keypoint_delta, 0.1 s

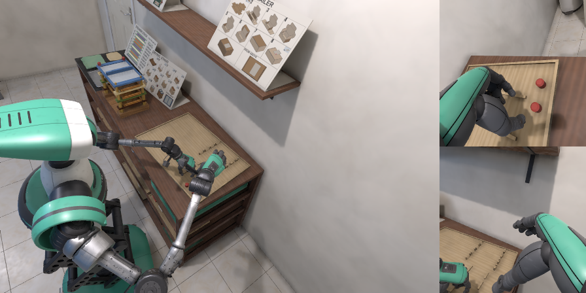R 47 799 665, -15 77 63, 64 -41 65, 96, tips 15 -12 123, 21 106 124, 4 106 125, -13 107 122, -28 104 102. L -45 1092 805, 0 100 -1, -99 0 13, 22, tips 15 -21 124, 16 -73 125, 6 -43 74, -10 -40 66, -21 -39 60. Base. Camera 1191, 9 72 69, 99 -12 0

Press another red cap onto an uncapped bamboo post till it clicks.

R500500500t500500500i500500500m500500500r500500500l500500500 L499504498496501501505501499t500499500i500500500m500500500r500499500l500499499
